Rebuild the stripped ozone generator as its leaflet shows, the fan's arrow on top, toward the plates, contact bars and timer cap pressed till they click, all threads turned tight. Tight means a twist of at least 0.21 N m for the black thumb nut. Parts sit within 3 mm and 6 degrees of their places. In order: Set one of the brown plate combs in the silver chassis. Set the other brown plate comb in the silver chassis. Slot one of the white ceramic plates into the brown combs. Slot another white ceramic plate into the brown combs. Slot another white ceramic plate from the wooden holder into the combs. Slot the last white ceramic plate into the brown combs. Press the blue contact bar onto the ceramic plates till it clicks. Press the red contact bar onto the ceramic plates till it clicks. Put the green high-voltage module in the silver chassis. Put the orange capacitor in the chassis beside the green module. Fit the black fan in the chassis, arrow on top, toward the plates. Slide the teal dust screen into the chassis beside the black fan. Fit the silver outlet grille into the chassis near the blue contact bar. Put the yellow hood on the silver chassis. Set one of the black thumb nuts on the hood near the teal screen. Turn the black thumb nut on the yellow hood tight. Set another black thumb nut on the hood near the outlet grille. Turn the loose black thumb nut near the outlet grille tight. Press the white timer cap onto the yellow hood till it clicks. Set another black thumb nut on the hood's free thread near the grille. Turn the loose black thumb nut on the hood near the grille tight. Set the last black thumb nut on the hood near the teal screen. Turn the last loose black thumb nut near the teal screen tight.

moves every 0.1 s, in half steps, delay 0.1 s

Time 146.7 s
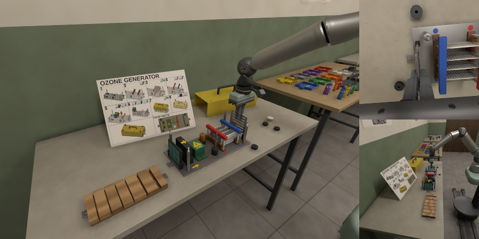C531 R566607427500600500415500447003e630509378

hold
hold
R500510500
R500520500
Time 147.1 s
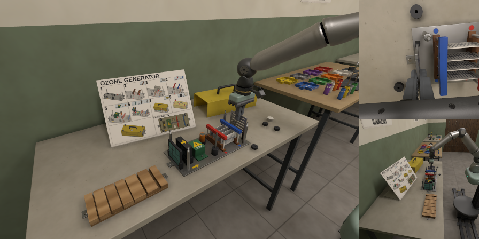C531 R566608427500600500415500447003e630509378

R500528500
R500528500
R500520500
R500512500
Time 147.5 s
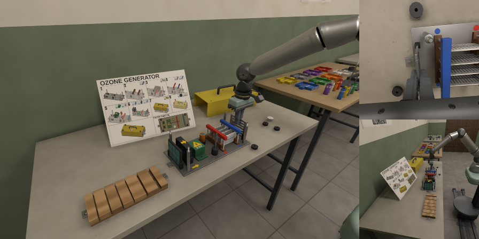C531 R566613427500600500415500447003e629511380

hold
hold
R501502502500500500512
hold
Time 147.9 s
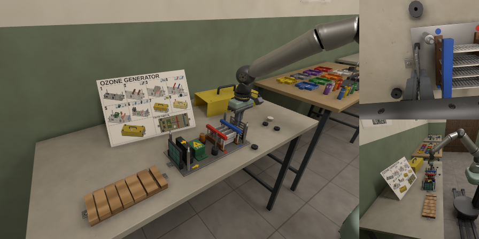C531 R566615427500600500415500447003e629511380

hold
hold
hold
hold
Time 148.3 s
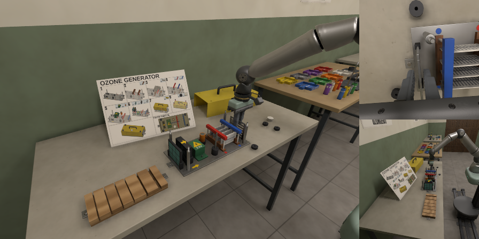C531 R566615427500600500415500447015e629511380

hold
R500496500
R500484500e505484503
R500468500e503468503
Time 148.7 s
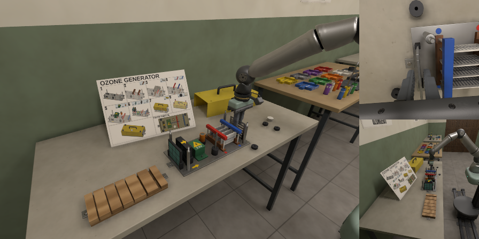C531 R566615427500600500415500447015e629511380

R500458500e502458499
R499450498e503454497
R499450498e503454497
R500456500e501458497
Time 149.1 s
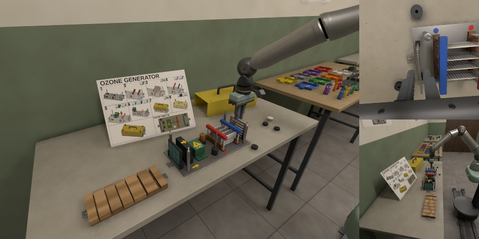C531 R566606427500600500415500447015e629503380

R500462500e500462500
R500462500e500462500
R500462500e500462500
R500464500e500462500
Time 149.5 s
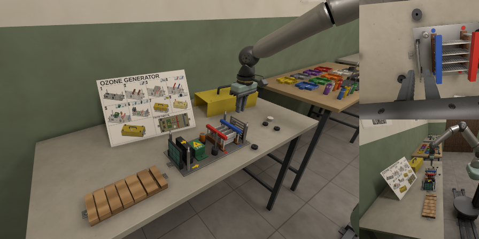C531 R566596427500600500415500447015e630494380

R500472500e499464503
R500486500e497474505
hold
hold
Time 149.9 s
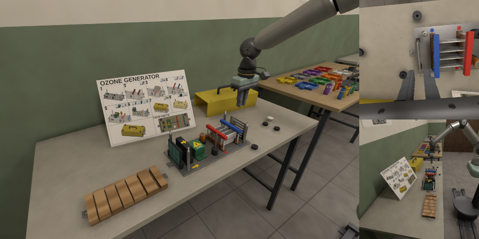C531 R566590427500600500415500447015e629486381

R500498500
hold
hold
R503488514502492499500
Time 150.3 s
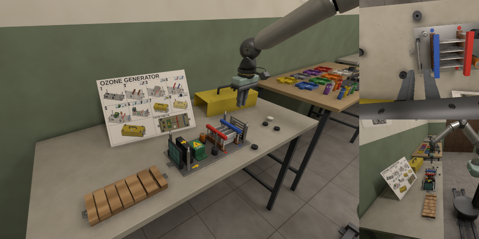C531 R566590427500600500415500447015e629486381

R504478532504482494506
R511478566509464489500
R514484601514444485507
R520490622520434485500
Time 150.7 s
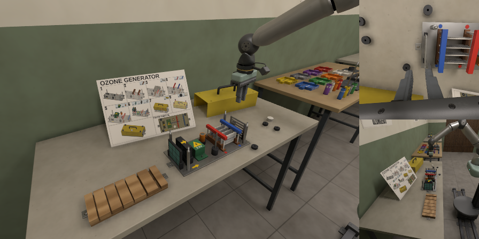C531 R567586435504600504424506435021e629488383

R518494629525430485506
R516496632526428489500
R513498635527426491506
R513500633528428497500
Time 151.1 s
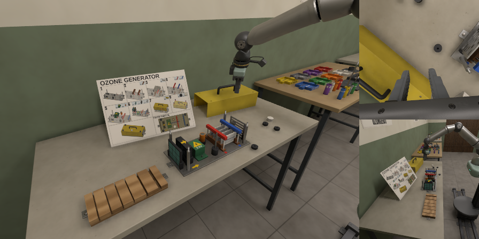C531 R571585463507597524469525408033e628497391

R508502630530428501504
R504508625528432503500
R502514613523442505500
R499518580516460505500
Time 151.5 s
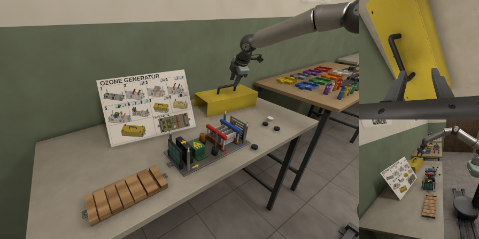C531 R573586492491590543519544412043e635507401

R497518547510480505500
R494510519506492504500
hold
R500500500
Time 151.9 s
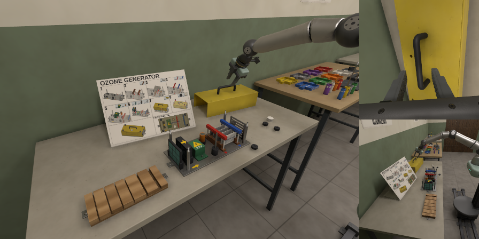C531 R573589504479586547535551421043e639516407

hold
hold
hold
R497498499
hold
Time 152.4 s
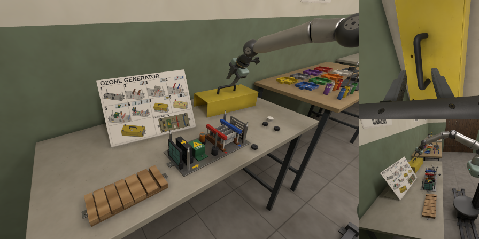C531 R573589504479586547534552422043e639516407

hold
R498500501
hold
hold
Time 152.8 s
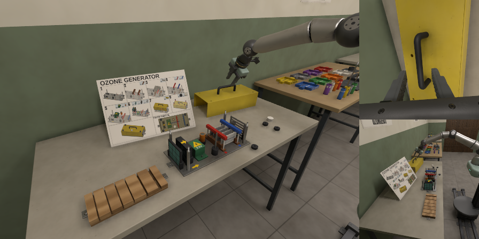C531 R573589504479586547534552422043e639516407

R497512505
R496522512
R495532516497500499500
R493532517
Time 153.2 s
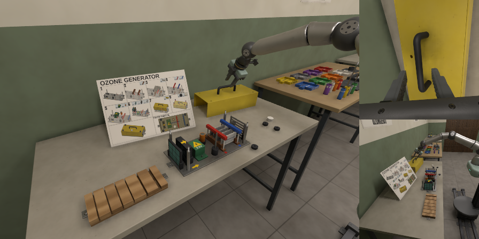C531 R572592505479586547534551421043e637519408

R491534518
R493530517
R494526515
R494522513
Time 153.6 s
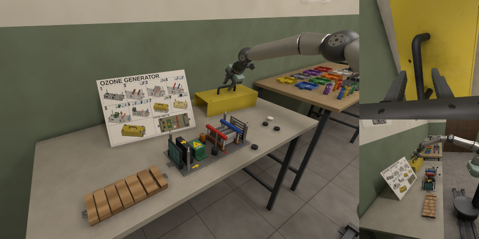C531 R570599509479586546535551421043e634528410

R496514508
hold
hold
R500498500502500499460
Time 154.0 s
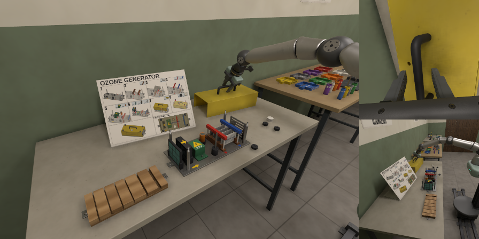C531 R570602510479586546535551421043e632532410

R500500500502500499460
R500500500500500500469
hold
hold
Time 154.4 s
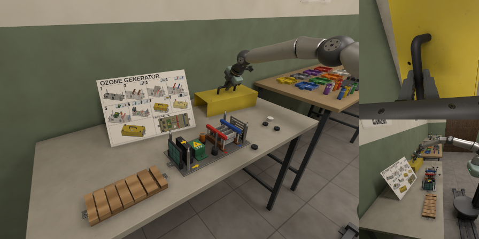C531 R570602511479586547535551421013e632532410

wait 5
R502488499
R502474499
R504444492
R509422482
R513406475500508500500e525428481
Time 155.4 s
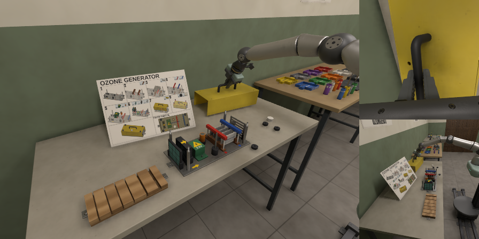C531 R570597510480586546535551421013e633528410

R515406468500516500500e519424475
R515412461501524502500
R517422456500532500500
R514440460500538500500
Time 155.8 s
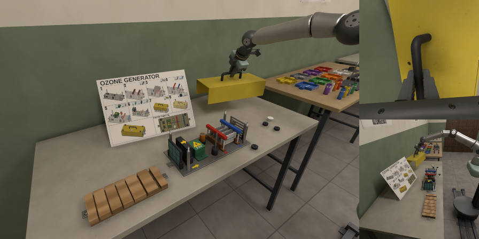C531 R573577503485586549525551418013e637511404

R510458461500540500500
R511470463500540500500
R511478465502540499500
R508486468500540500500
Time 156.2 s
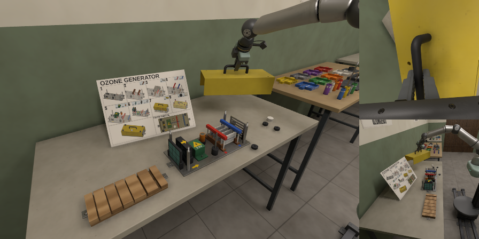C531 R576567494500586551499551414013e633501396

R508490468500540500500
R509494470500540500500
R506496468500538500500
R506498468500538500500
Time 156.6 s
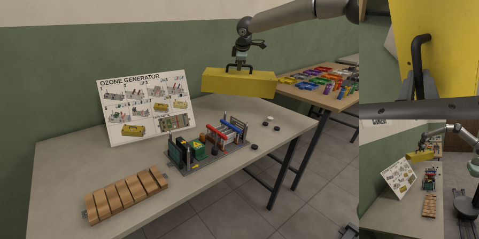C531 R578565487517586548471551419013e626499391

R506498468500540500500
R506496468500540500500
R506498466499540498500
R506498466500540500500
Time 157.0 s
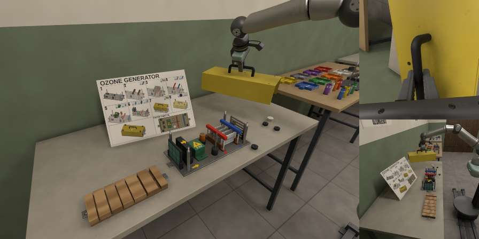C531 R580565480531586541448551432013e621500389

R506498466500540500500
R506496466500540500500
R506498468500540500500
R506496466500540500500
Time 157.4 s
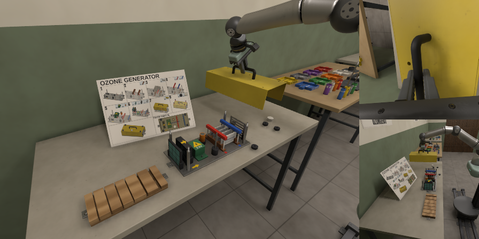C531 R581566473542586528429551452013e616504389

R503496465500540500500
R504498467500538500500
R504498467500538500500
R503496465500540500500
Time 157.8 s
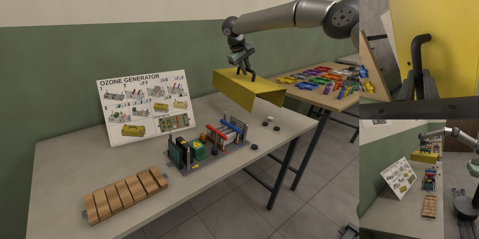C531 R582565465549586514417551477013e613507389

R503496465499540498500
R504498467499540498500
R501498466500540500500
R501496466500540500500
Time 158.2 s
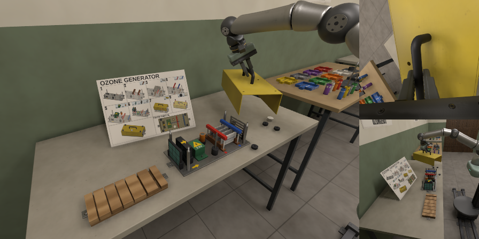C531 R583565458551586498414551504013e611511390

R503496465500540500500
R502498468500540500500e515494506
R501496466500540500500e515492506
R499496466500540500500
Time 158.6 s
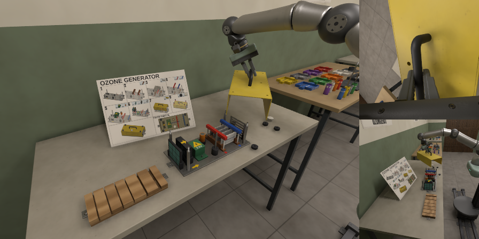C531 R583566450548586482420551531013e613510391

R499498466500540500500
R499498466500538500500
R499496466500538500500
R500496468500540500500
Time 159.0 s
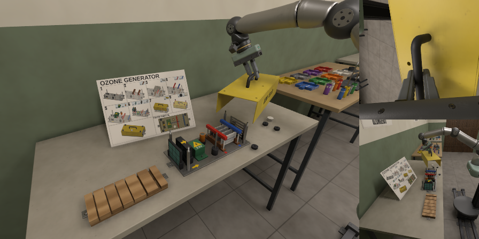C531 R583566443540586468433551554013e616507391

R499496471500538500500
R498496475500530500500
R498496482500520500500
R499496492500510500500
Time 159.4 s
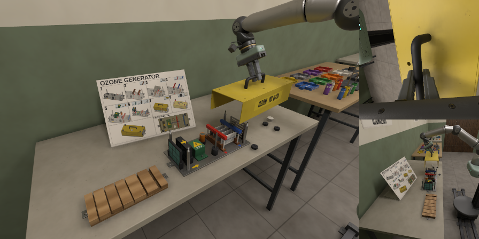C531 R583566436529586458451551571013e620501389

hold
hold
B500501500
B500507500
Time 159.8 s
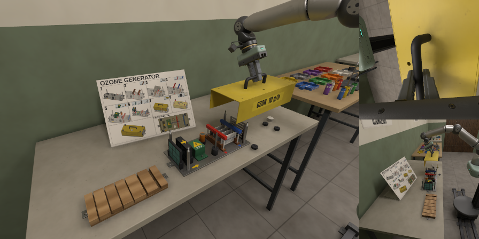C531 R583565435527586457455551573013e620500389

B500519500
B499532500
B499544500
B500552500
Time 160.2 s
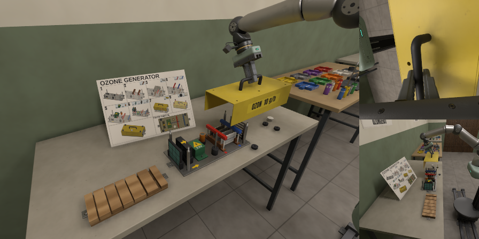C531 R574566430527586457455551573013e614500385

B499558500
B499560500
B500560500
B499557500
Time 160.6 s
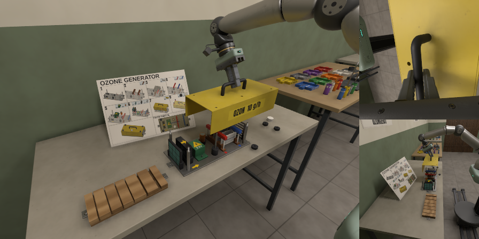C531 R552565416527586457454551573013e593500372

B499551500
B500542500
B499530500
B499518500
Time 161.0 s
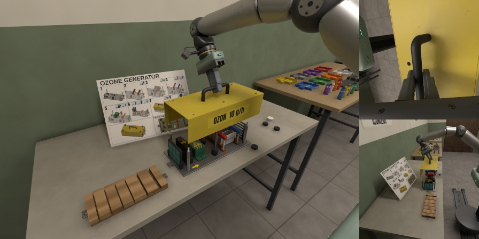C531 R534566405527586457455551573013e573500359

hold
hold
hold
hold
